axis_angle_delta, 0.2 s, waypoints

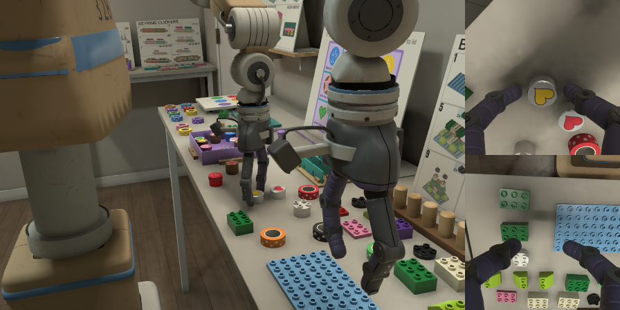R 312 -331 117, 0 0 -100, 0 100 0, 43, tips 0 -30 146, 0 29 146. L 337 66 19, 0 0 -100, 60 80 0, 43, tips 0 30 146, 0 -29 147. Base. Camera 111 -656 363, 23 91 -33, 96 -26 -5

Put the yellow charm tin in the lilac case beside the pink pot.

right position: 0.0 0.0 0.0; rotation: -0.38 -0.92 0.05 0.1; gripper: 4.3; thumb: 0.0 0.1 -0.1; index: 0.0 0.0 0.0
left position: 0.0 0.0 0.0; rotation: -0.52 -0.39 0.76 0.1; gripper: 3.6; thumb: 0.0 -0.4 0.0; index: 0.0 0.5 0.0
